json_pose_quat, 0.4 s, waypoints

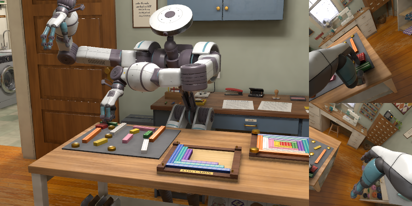R 632 -406 1258, 0 0 -100, 100 0 0, 119, tips 21 -14 152, 30 130 154, 6 130 155. L 608 -132 879, 4 0 -100, -98 -19 -4, 12, tips 24 -35 134, 26 -81 136, 8 -54 93. Base. Camera 2043 883 1383, -86 -45 -23, -46 89 -1
{"right": {"position": [0.632, -0.406, 1.258], "rotation": [0.002, -0.707, -0.708, -0.001], "gripper": 0.119, "thumb": [0.021, -0.014, 0.152], "index": [0.030, 0.130, 0.154], "middle": [0.006, 0.130, 0.155]}, "left": {"position": [0.608, -0.132, 0.879], "rotation": [0.012, -0.772, 0.635, -0.014], "gripper": 0.012, "thumb": [0.024, -0.035, 0.134], "index": [0.026, -0.081, 0.136], "middle": [0.008, -0.054, 0.093]}, "base": [0.000, 0.000, 0.000]}

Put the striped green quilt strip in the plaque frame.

{"right": {"rotation": [0.000, -0.707, -0.707, 0.000]}, "left": {"position": [0.608, -0.132, 0.876], "gripper": 0.004, "thumb": [0.024, -0.040, 0.134], "index": [0.027, -0.073, 0.136], "middle": [0.008, -0.054, 0.092]}}
